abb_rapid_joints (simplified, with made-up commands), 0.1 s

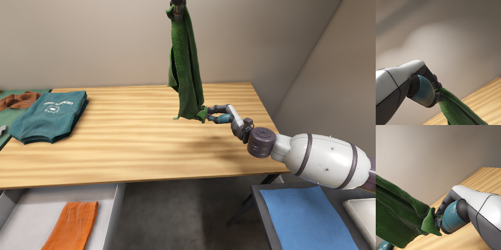R joints 59 60 -73 121 159 27 -16, 648 -82 1009, 31 90 -30, 95 -32 0, 1, tips 21 52 151, 25 75 155, 6 71 154. L joints 151 37 -111 126 59 -74 97, 650 26 1390, 44 -1 -90, -90 0 -44, 0, tips 23 -48 154, 32 -64 155, 11 -63 155. Torso joints 525. Base. Head 0 49. Camera 159 0 1497, 66 0 -75, 0 -100 0
T_ROB_R: MoveAbsJ [59.1,60.4,-73.4,121.1,158.6,26.9,-16.0], v10, fine, tool0;
T_ROB_R: g_MoveTo 0.9;
T_ROB_R: Set_thumb [21.2,51.6,151.1];
T_ROB_R: Set_index [25.3,74.6,155.0];
T_ROB_R: Set_middle [5.7,71.4,153.9];
T_ROB_L: MoveAbsJ [151.4,36.7,-110.9,125.6,59.0,-73.8,96.6], v10, fine, tool0;
T_ROB_L: g_MoveTo 0.0;
T_ROB_L: Set_thumb [23.1,-48.4,153.6];
T_ROB_L: Set_index [31.6,-64.0,154.9];
T_ROB_L: Set_middle [11.1,-62.7,155.4];
Set_torso [524.9];
Set_base [0.0,0.0,0.0];
Set_head [0.0,48.7];

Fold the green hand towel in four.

T_ROB_R: MoveAbsJ [59.7,60.8,-74.2,121.0,157.5,26.7,-14.6], v40, fine, tool0;
T_ROB_R: g_MoveTo 0.0;
T_ROB_R: Set_thumb [23.3,60.6,147.1];
T_ROB_R: Set_index [28.3,63.6,150.0];
T_ROB_R: Set_middle [5.7,71.4,151.9];
T_ROB_L: MoveAbsJ [151.5,36.7,-110.8,125.5,59.1,-73.8,96.6], v20, fine, tool0;
T_ROB_L: Set_thumb [26.2,-87.2,135.2];
T_ROB_L: Set_index [27.8,-38.8,142.3];
T_ROB_L: Set_middle [7.2,-48.1,147.4];
Set_base [-0.1,0.1,0.0];
